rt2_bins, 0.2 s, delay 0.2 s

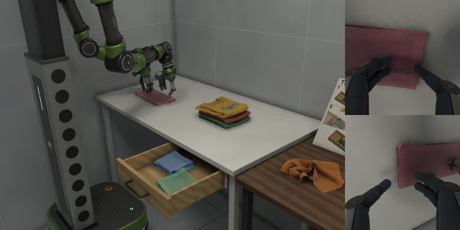R 483 -81 864, 9 34 -94, 0 94 34, 44, tips 0 -31 146, 12 30 147, -12 30 147. L 502 160 811, 2 -3 -100, 6 100 -3, 44, tips 0 31 146, 12 -29 147, -12 -30 147. Base. Camera -599 -1566 1479, 55 74 -38, 79 -61 -5

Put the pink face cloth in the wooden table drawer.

0 128 128 128 128 128 128 166 128 128 128 128 128 128 128 128 128 128 130 127 128 128 128 174 128 125 128 128 130 128 128 131 128 128 128 128
